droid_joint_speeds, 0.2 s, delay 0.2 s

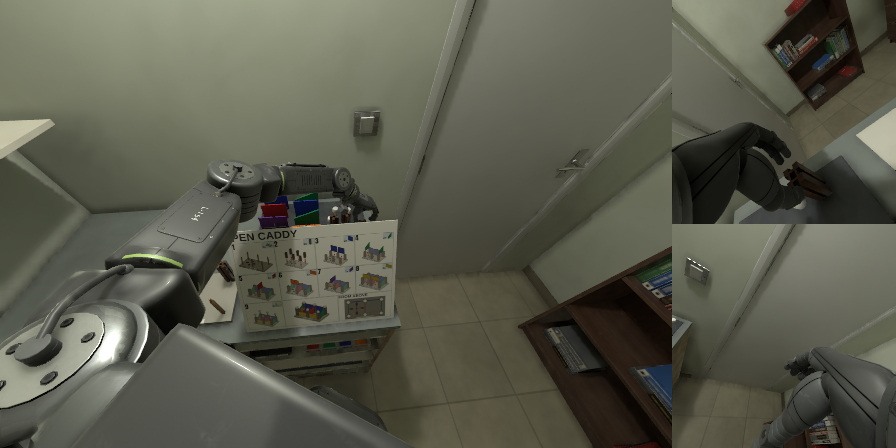R joints -22 134 45 94 111 -68 36, 525 -266 563, 0 0 -100, 100 0 0, 81, tips 13 -10 103, 18 89 104, 3 90 105, -11 90 102, -24 88 86. L joints 78 28 -107 56 123 -35 -48, 640 143 108, 0 0 -100, -56 83 0, 36, tips 13 -15 104, 20 -64 105, 5 -63 105, -8 -34 55, -18 -33 50. Torso joints 931. Base. Head 23 49. Camera 127 30 679, 61 26 -75, 39 -92 0

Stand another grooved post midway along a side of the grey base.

[0.00, 0.00, 0.00, 0.00, 0.00, 0.00, 0.00, 0.00, 0.000, 0.000, 0.000, 0.000, 0.000, 0.000, 0.000, 0.000, 0.000, 0.000, 0.000, 0.000, 0.000, 0.000, 0.000, -0.04, -0.01, 0.02, -0.03, -0.01, 0.01, -0.03, 0.55, 0.000, 0.000, 0.000, 0.000, 0.000, 0.000, 0.000, 0.000, 0.000, 0.000, 0.000, 0.000, 0.000, 0.000, 0.000, 0.000, 0.000, 0.000, 0.00, 0.00, 0.00]
